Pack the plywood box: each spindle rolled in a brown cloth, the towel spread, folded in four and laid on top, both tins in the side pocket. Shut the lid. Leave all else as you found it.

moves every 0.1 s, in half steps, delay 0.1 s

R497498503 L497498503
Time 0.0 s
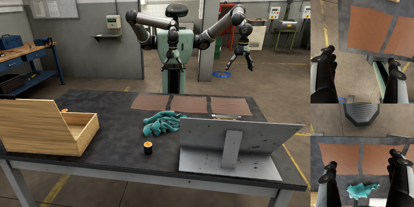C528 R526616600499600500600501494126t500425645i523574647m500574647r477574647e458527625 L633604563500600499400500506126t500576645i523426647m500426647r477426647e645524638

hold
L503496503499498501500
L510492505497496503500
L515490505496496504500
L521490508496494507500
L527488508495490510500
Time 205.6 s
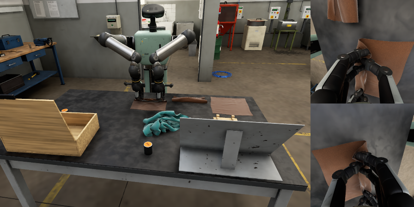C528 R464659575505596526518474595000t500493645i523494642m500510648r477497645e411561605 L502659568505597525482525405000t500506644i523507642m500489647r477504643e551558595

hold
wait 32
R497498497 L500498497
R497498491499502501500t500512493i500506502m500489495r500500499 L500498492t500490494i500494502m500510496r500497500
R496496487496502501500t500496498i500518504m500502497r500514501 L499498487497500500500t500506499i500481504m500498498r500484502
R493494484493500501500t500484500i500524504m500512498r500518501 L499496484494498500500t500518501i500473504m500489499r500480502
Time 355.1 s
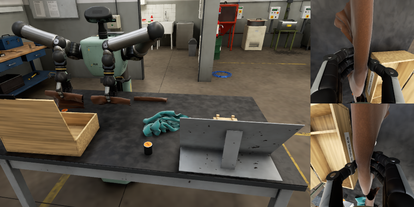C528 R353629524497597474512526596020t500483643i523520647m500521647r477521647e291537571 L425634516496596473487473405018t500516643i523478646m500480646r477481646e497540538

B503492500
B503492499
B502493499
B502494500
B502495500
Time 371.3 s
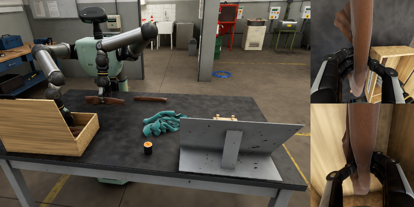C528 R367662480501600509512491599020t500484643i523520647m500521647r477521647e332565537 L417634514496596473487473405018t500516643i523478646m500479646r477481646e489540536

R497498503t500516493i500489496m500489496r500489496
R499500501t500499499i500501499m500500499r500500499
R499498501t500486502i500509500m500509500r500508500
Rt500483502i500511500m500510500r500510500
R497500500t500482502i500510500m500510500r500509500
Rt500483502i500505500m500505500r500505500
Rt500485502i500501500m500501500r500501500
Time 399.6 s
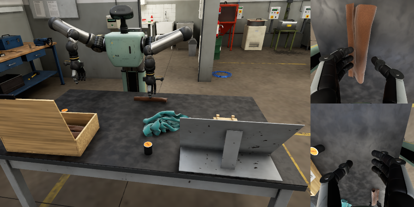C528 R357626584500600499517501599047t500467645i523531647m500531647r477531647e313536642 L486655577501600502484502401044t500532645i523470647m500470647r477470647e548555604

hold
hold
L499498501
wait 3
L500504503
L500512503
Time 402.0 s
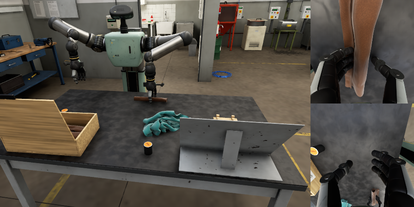C528 R357626584500600499517501599047t500467645i523531647m500531647r477531647e313536641 L487664577500600501484501401044t500532645i523471647m500470646r477470646e548562601

L500506503i500499500
Lt500499500
hold
L500504503
hold
Lm500499500
hold
Lt500498500i500501500m500501500r500501500
Lt500495500i500505500m500505500r500505500
hold
Li500505500
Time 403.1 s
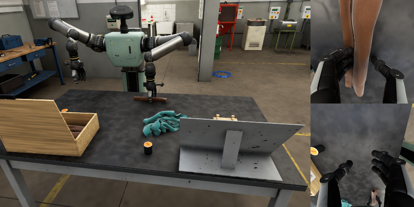C528 R357626584500600499517501599047t500467645i523531647m500531647r477531647e313536641 L486664577500600502484502401041t500530645i523472646m500472646r477472646e548562601

Lt500495500i500505500m500505500r500505500
Lt500495500i500505500
Lm500505500r500505500
Lt500495500i500505500m500504500r500504500
Lt500495500m500504500r500504500
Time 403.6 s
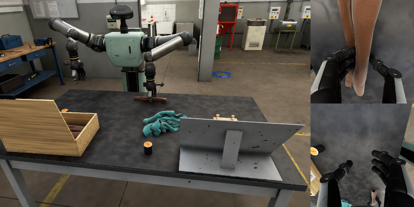C528 R357626584500600499517501599047t500467645i523531647m500531647r477531647e313536641 L486664577500600502484502401030t500526645i523478646m500478646r477478646e548562601

Li500505500m500504500r500504500
Lt500495500i500505500m500505500r500504500
L503506503t500499500i500506500m500505500r500505500
Lm500506500r500505500
Li500502500r500506500
Li500501499m500507499r500506499
Lt500498499m500502499r500507499
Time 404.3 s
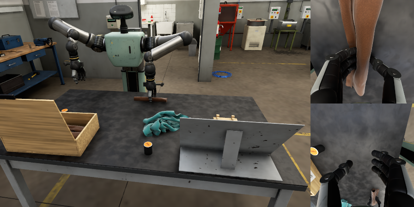C528 R357626584500600499517501599047t500467645i523531647m500531647r477531647e313536641 L486664578500600502484502401027t500527646i523481647m500481647r477482647e548562601

Lt500493498i500505499m500505499r500504499
Lt500482494i500511497m500510497r500510497
Lt500472488i500516494m500516494r500515494
Lt500469487i500517494m500517494r500516494
Lt500471487
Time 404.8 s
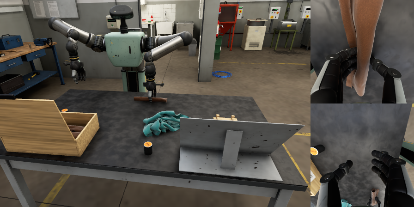C528 R357626584500600499517501599047t500467645i523531647m500531647r477531647e313536641 L486664577500600502484502401023t500525645i523483646m500483646r477483646e548562601

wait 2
L501502501
L501498501
L501492501
L501486501
L499480501
L499476501
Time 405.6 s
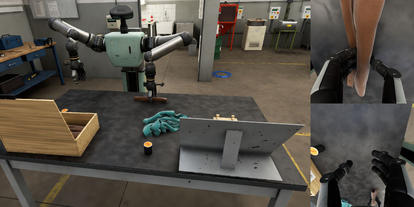C528 R357626584500600499517501599047t500467645i523531647m500531647r477531647e312536642 L487663577500600502484502401023t500524644i523483646m500483647r477483646e549561602

L500478503
L500480503
L499486501
hold
hold
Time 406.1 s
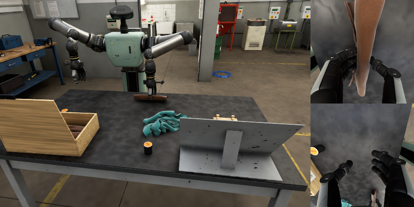C528 R357626584500600499517501599047t500467645i523531647m500531647r477531647e312536642 L487660577500600502484502401023t500524644i523483646m500484647r477483646e549560603

hold
hold
hold
hold
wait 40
L499486501497500500500
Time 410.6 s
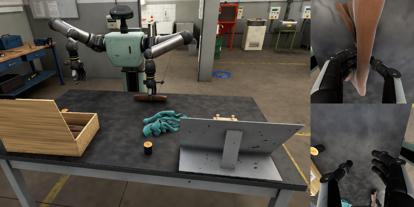C528 R357626584500600499517501599047t500467645i523531647m500531647r477531647e312536642 L487660577500600502484502401023t500524644i523483646m500484647r477483646e549560602

L497476503496500501500
L496464501493500501500
L497458500490500501500
L493450498489500502500m500515494
L487446495487500501500e500474511
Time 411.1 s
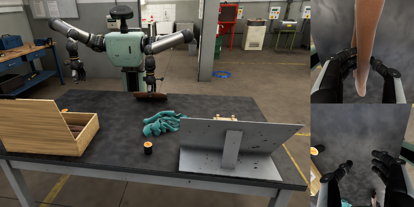C528 R357626584500600499517501599047t500467645i523531647m500531647r477531647e312536642 L486651577499600495484495401023t500524644i523483646m500484647r477483647e551557606

L475446491487500501500e484466501
L459452486490500501500
L447462481493500501500
L439468475493498501500
L436472475493498501500
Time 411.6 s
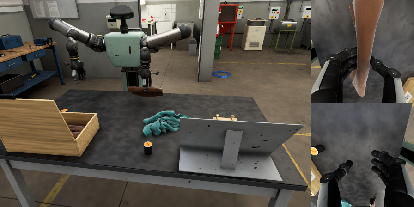C528 R357626584500600499517501599047t500467645i523531647m500531647r477531647e313536641 L474641572498599486485486402023t500524644i523483646m500484647r477483647e543549602

L434472477491500503500
L434474477491500503500
L436474475492498500500e436474473
L436472475492498500500e434472477
L434470474491500503500e438478481
